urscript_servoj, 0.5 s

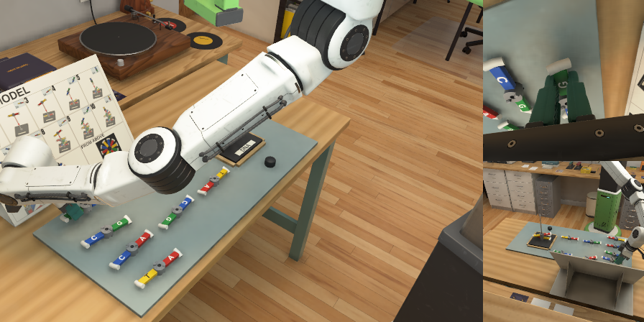R joints -89 56 88 47 -81 -78 120, 653 402 835, 8 -33 -94, 98 22 0, 15. Torso joints 563. Base. Camera -176 612 1683, 58 -51 -63, -59 -80 10
servoj([-1.5470, 0.9839, 1.5306, 0.8142, -1.4183, -1.3661, 2.1015])
rq_move(215)
set_torso([0.563])
set_base([0.000, 0.000, 0.0000])

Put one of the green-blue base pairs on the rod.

servoj([-1.5724, 1.0563, 1.6190, 1.1984, -1.4198, -1.5024, 2.0432])
rq_move(255)
set_base([0.000, 0.000, -0.0002])
